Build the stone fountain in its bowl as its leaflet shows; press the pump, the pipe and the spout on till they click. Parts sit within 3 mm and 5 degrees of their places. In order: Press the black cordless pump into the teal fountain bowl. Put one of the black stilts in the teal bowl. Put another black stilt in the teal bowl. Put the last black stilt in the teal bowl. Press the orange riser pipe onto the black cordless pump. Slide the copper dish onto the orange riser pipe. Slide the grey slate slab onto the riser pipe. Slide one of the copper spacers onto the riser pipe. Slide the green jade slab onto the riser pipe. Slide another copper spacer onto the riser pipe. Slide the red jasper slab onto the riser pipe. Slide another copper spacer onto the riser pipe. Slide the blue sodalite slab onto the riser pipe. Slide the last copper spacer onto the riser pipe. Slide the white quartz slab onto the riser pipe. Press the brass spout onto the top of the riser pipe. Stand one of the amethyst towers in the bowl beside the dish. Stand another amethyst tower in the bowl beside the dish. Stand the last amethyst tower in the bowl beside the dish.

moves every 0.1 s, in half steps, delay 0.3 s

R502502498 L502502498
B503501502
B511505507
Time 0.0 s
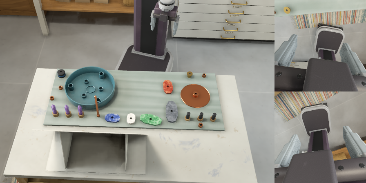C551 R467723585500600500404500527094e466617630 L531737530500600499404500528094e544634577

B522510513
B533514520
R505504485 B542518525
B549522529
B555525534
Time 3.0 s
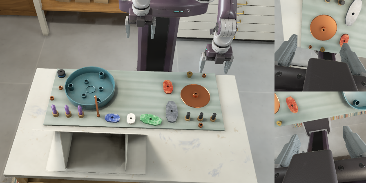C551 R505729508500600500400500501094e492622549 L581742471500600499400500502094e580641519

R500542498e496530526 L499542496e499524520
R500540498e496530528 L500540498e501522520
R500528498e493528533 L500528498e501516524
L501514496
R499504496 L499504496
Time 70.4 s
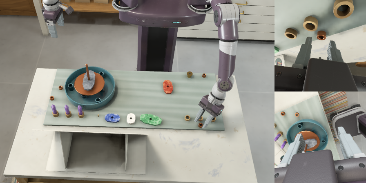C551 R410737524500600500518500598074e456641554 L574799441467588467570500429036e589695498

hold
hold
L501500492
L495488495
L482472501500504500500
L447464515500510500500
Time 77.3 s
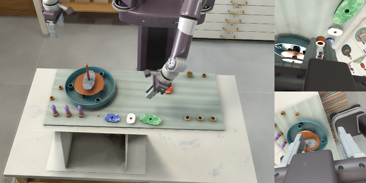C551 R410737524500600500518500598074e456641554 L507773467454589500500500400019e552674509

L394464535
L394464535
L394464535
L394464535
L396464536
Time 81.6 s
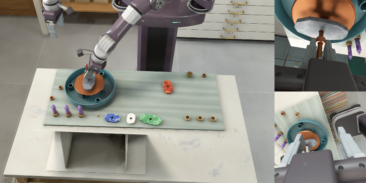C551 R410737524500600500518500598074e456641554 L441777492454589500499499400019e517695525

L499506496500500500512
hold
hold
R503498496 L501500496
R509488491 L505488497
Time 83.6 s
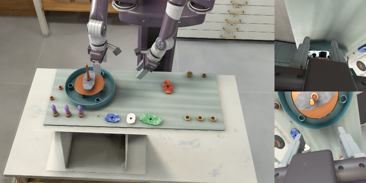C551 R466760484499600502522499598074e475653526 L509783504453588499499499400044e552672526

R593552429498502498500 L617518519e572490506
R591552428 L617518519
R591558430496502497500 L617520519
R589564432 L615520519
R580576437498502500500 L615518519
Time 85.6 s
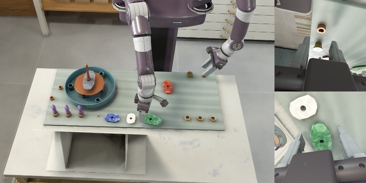C551 R512797452500600500524500597074e500697500 L588793519453588500499500400044e608676528

R501524496
R501514496500500500460
R499508496500500500460
R499504494500500500460
R499504494500500500490
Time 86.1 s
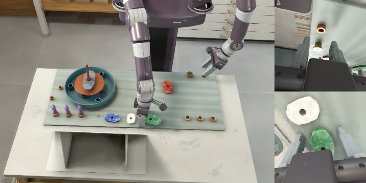C551 R511803452500600500523500597062e500702499 L587793518453588500499500400044e608676528

R499500496500498500490
R494484497500494500490
R488466500500484498500
R468454510500460498500
R449446517502438500500
R440444522502426500500
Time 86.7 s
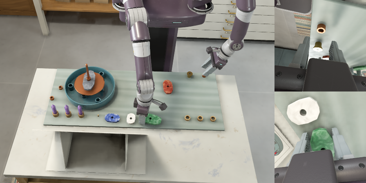C551 R511800452500600500519500598050e499698500 L587793518453588500499500400044e608676528

R436444521502422500500
R436444521502422502500
R438444523504422503500
R438444523504422501500
R436444523502422500500
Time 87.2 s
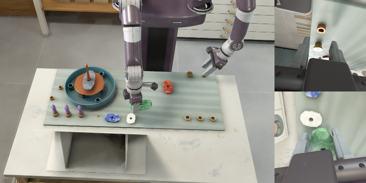C551 R496785458501600499457501590050e490679505 L587793518453588500499500400044e608676528

R436444521502420500500
R436444521502420502500
R436444521502422502500
R436442523504422501500
R436442523504422501500
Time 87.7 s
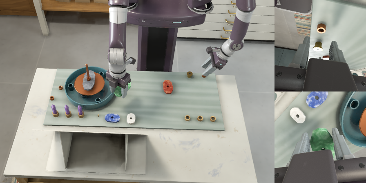C551 R479768465500600499407501536050e480665513 L587793518453588500499500400044e608676528

R438444523502422502500
R438448521502422502500
R438456521502422500500
R441476520502428500500
R449498517502438502500
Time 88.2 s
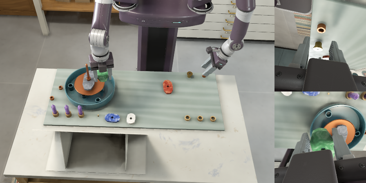C551 R462752472500600499407499462050e472654523 L587793518453588500499500400044e608676528

R466522509502460502500
R483536504502480500500
R494526499
hold
hold
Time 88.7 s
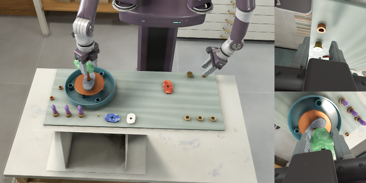C551 R450751477500600500440500420050e467654525 L587793518453588500499500400044e608676528

hold
R504504515
R508506531502498500500
R511504538
R511504536
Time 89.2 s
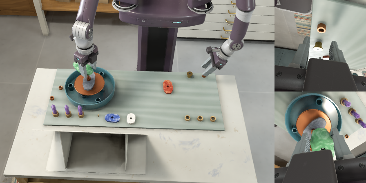C551 R450753477500600500442500419050e467654526 L587793518453588500499500400044e608676528

R505506521
R499508504
R499510496
R499510496
R500510498
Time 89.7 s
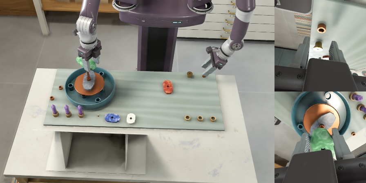C551 R452754486500600500442500418050e468651530 L587793519453588500499500400044e608676528

R500510498
R501512496
R499512496
hold
R501504496
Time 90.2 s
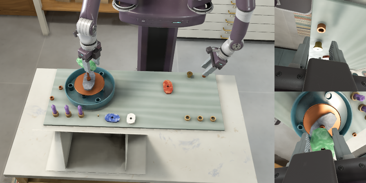C551 R452756486500600500442500418050e468652529 L587793518453588500499500400044e608676528

hold
hold
R500518498
R500538498 L501506496500500500490
R499554496498500500500 L502518498
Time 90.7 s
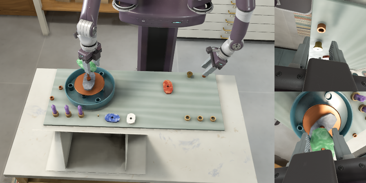C551 R452757486500600500442500418050e468653528 L587793518453588500499500400044e608676528

R500564498 L506528501502502500500
R500566498 L506534499
R500562498 L502534498
R500546498 L502524498
R500530498
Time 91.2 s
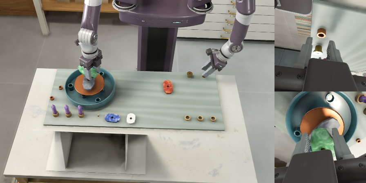C551 R452771486500600500443500418050e465660522 L588798519453588501499500400034e609681526

R500518500 L502504498
R500510498500500500515 L501504496500500500466
R500506498
hold
hold
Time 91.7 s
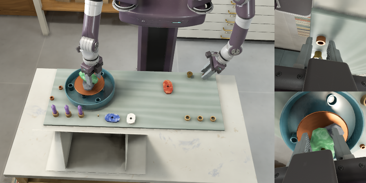C551 R452779486500600499443499418063e464665519 L588801519453588501499500400019e610684525

R501500496 L500500498
R498484498 L496482497
R493466503500504500500 L487464494
R470468526500518500500 L453452487
R443480548500532500508 L418450480
R422502566502544498500 L398456477
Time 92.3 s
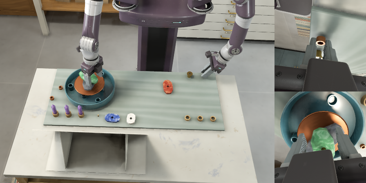C551 R452776487500600499442499418065e465662522 L587798519453588501499500400019e608679526

R413518574502552500500 L390464476
R410524578502554500500 L389468474500500502500
R410524580502554500500 L391468474
R412524580502554502500 L391466474
R416524577502552502500 L389466474
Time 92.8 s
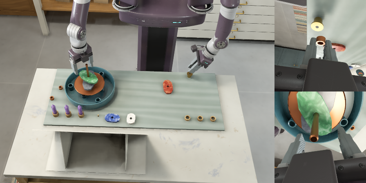C551 R433774503500600499416500445073e452660532 L562786514454589501498500400019e584668526

R433518559502542502500 L389466474
R456512538502528502500 L389468474
R477508517502514502500 L389468472
R493504503 L389466472
L389466472500500502500
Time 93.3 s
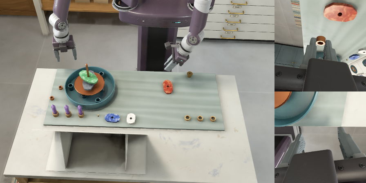C551 R412779522501600499401501487073e439663541 L531776508454589501498500400019e564662529

L387466472
L385466471
L385466473
L385466473
L387466472
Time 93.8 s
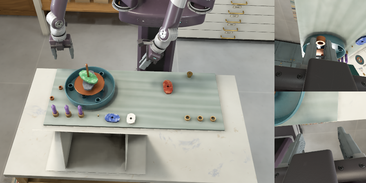C551 R410780524500600500400500491073e438663542 L500767502454589501498500400019e547660529

L385466471
L385466473
L387466474
L393470474
L416478480
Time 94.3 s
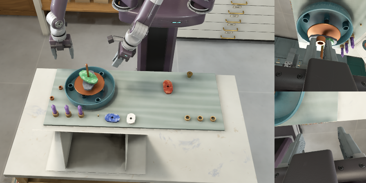C551 R410780524500600500400500491073e438663542 L468757496454589501498501400019e532665528

L444486484
L471494490500498502500
L491500493
hold
hold
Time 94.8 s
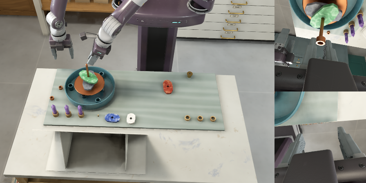C551 R410780524500600500400500491073e438663542 L446750492454589501498501400019e523676528

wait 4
R502502498
hold
hold
L492504497
L482504499
L478504499498500502500
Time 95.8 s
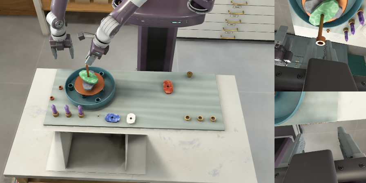C551 R410780524500600500400500491073e438663542 L446750491453588501499500400019e523676527

L480506499
L488508498
L497508495
L501510496
L501510496
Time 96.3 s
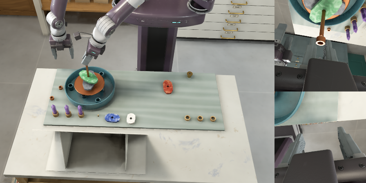C551 R410780524500600500400500491073e438663542 L441751492453588500499499400019e521680528

L501510496
L501512496
L501512496
L499512496
hold
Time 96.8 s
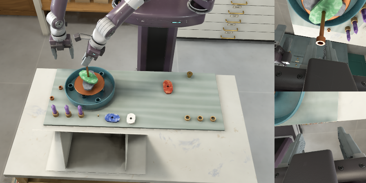C551 R410780524500600500400500491073e438663542 L441753492453588500499499400019e520681528

hold
L501502496
hold
L501506496
L501524496502500500500
L501548496
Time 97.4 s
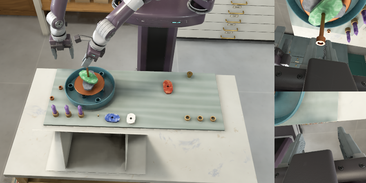C551 R410780524500600500400500491073e438663542 L441755492453588500499499400019e520681527

L499568496
L499574496500500500500
L501562496
L499540496
L499522496
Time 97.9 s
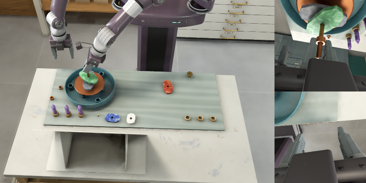C551 R410780524500600500400500491073e438663542 L441768492453588501499501400019e518690526

L499510496500500500514
L501506496500500500512
hold
hold
L501500496
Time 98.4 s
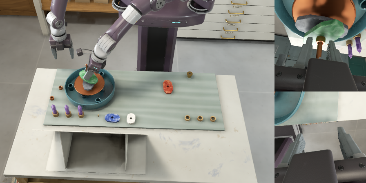C551 R410780524500600500400500491073e438663542 L441773492453588501499500400031e518694525

L505486497
R505500497 L514474498
R515494494 L549470497501500496500
R532490490 L590474495501500490500
R567498485 L612476496501500490500
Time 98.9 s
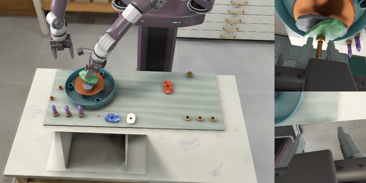C551 R410780524500600500400500491073e438663542 L443770492453588501499500400031e519689526

R596510479 L620478497501500490500
R609516475 L624480496502500488500
R613518474 L624480496502502486500
R613520474 L622480495502502486500
R613520476 L624480498500500486500
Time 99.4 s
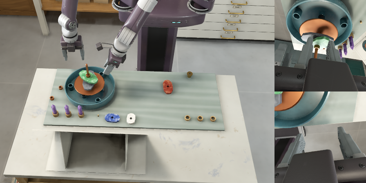C551 R430780520499600500400499491073e449660537 L472763491460592500499500400031e533668525

R615518476 L624480498500500486500
R617518476 L624480498502500486500
R617520474 L624480496502500488500
R617520474 L622480495502502488500
R617520474 L622480495502502486500
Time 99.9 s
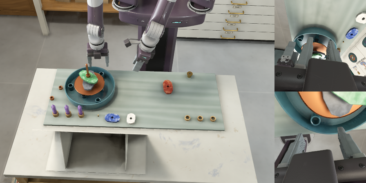C551 R460784515498600501400499491073e467661528 L505756491470595500499500400031e550654528

R617520476 L622480495502500486500
R617522476 L624480496502500486500
R617522476 L624480494500500486500
R617520476 L622480495500500488500
R617520476 L622480495502500488500
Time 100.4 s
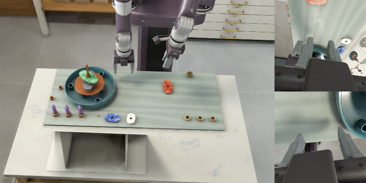C551 R491789509498600500400498491073e490665522 L539750490479598501499500400031e566646532

R617520474 L622478495502500486500
R615520474 L622478493502500486500
R613520476 L622478493500500486500
R606518477 L620480495500500486500
R581514481 L620478495502500486500
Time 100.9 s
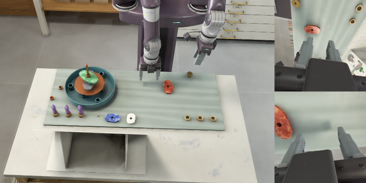C551 R523793503498600500400498491073e512673522 L573743490488599500499500400031e579641537

R553512485 L614478494502500486500
R528508490 L588484494
L557490494501500492500
L529496496
L509500495
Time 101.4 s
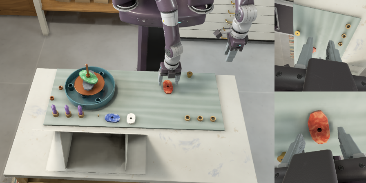C551 R542796500499600500400499491073e523679522 L604737490497600500499500400031e589640539

hold
hold
hold
hold
hold
R496504497 L497502495
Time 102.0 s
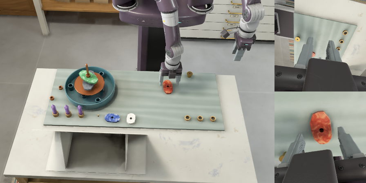C551 R542796500500600500400500491073e523679522 L608736489500600501499501400031e590641539

hold
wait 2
R497516495
R495530493498498500500
R497534493
R499532496
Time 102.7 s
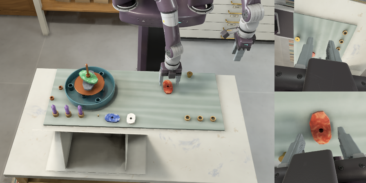C551 R542797500500600500400500491073e523680522 L607736489500600501499501400031e590641538

R498522498
R498512498500500498460
R498506498500500498460
R498504498500500500460
R498504498500500500490
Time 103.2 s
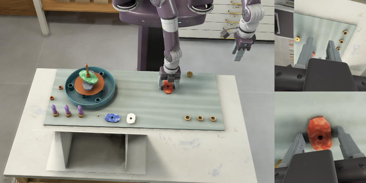C551 R541803499500600500401500490073e524685520 L607736489500600501499501400031e590641538

R499500496500500500490
R497484495500498500490
R489464494500492500500
R459448492502478500500
R429436486502460500500
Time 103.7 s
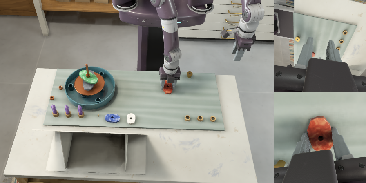C551 R541803499500600500401500490048e523683520 L607736489500600501499501400031e590641538

R410438483500450502500
R400446481500444502500
R396448481502442502500
R396448481501442504500
R398450481501442504500
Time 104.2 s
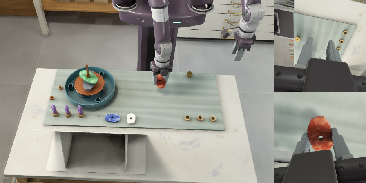C551 R525787497501600499409501458048e508668522 L607736489500600501499501400031e590641538

R398450481502442502500
R396448481500440502500
R396448481499440504500
R396450479501442504500
R396448479502442502500
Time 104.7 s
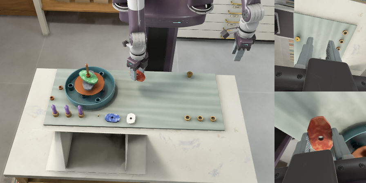C551 R497772492502600500446501416048e489656526 L607736489500600501499501400031e590641538

R398448479502442502500
R398450481499442504500
R400456481500444502500
R410466483502448502500
R436490485502464502500
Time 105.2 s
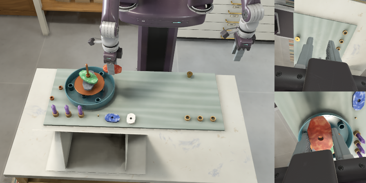C551 R469757487501600500499500400048e475650531 L607736489500600501499501400031e590641538

R465512489500480502500
R487514492
R497506495
hold
hold
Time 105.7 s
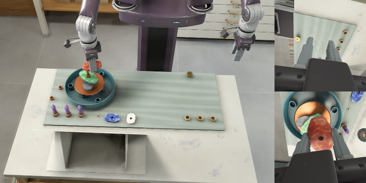C551 R452753484501600500533500406048e468651530 L607736489500600501499501400031e590641538

R486504510502498500500
R474504525
R469504530
R470504528
R482506516
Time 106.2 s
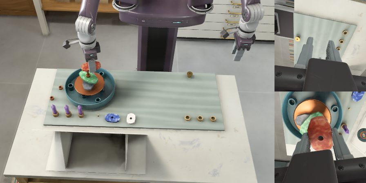C551 R450753486500600500534500406048e467651531 L607736489500600501499501400031e590641538

R494508501
R501510496
R501510496
R500510498
R500510498
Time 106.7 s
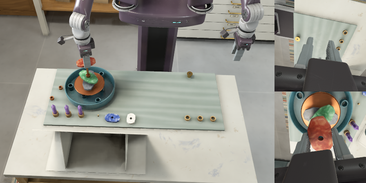C551 R445754491500600500534500406048e465651533 L607736489500600501499501400031e590641538

R501512496
R501512496
R498510498
R498504498
hold
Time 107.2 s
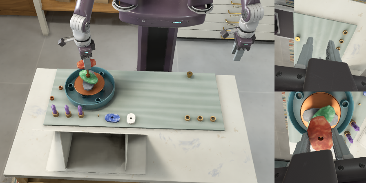C551 R445757491500600500534500406048e465652532 L607736489500600501499501400031e590641538

hold
R500520498500498500500
R500542498
R500558498
R500562498
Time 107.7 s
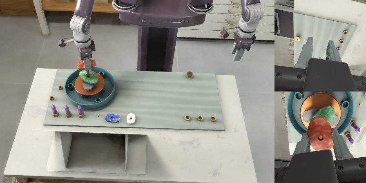C551 R445759491500600500535500406048e464653531 L607736489500600501499501400031e590641538

R500550498
R500534498
R500520498
R500510498500500500515
R500506498
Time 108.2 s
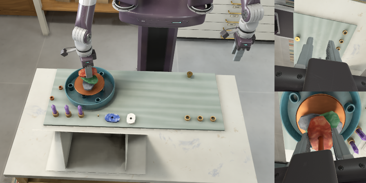C551 R445772491500600500535500406048e462660525 L607736489500600501499501400031e590641538

hold
hold
R499500496
R498488498
R494476497500502500500
R470472500500508500500
